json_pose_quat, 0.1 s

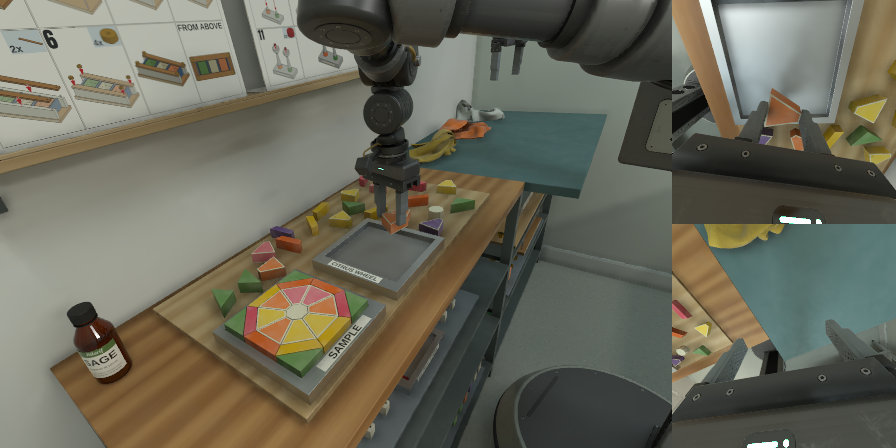R 546 -252 274, 0 0 -100, 0 -100 0, 110. L 435 359 87, 0 0 -100, 100 -2 0, 44. Base. Camera -9 827 420, 71 -52 -47, -63 -77 -10
{"right": {"position": [0.546, -0.252, 0.274], "rotation": [0.000, -1.000, 0.000, 0.001], "gripper": 0.110}, "left": {"position": [0.435, 0.359, 0.087], "rotation": [0.003, 0.716, 0.698, 0.000], "gripper": 0.044}, "base": [0.000, 0.000, 0.000]}

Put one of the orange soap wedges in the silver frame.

{"right": {"position": [0.546, -0.253, 0.274]}, "left": {"position": [0.410, 0.395, 0.085], "rotation": [-0.001, 0.816, 0.578, 0.001], "gripper": 0.041}}
